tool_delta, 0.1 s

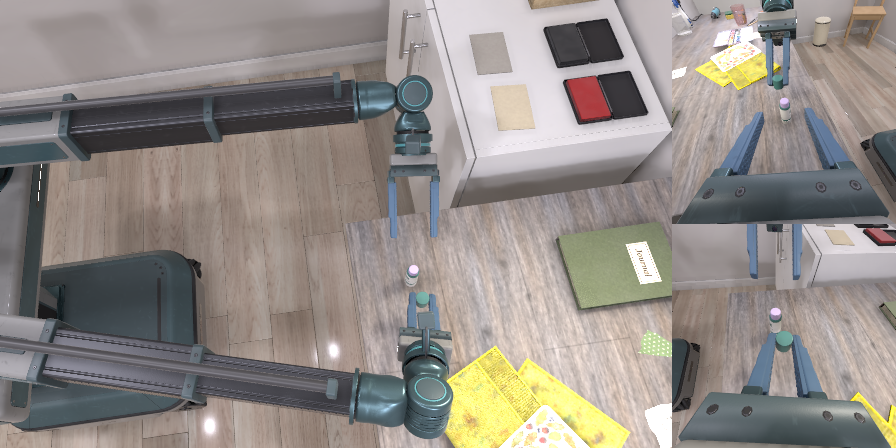R 109 941 254, 8 61 79, 99 0 -10, 23. L 98 914 376, 0 49 -87, -100 0 0, 60. Camera 1018, -4 92 39, 100 4 0

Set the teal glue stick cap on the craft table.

R498499502500500500477 L498500502
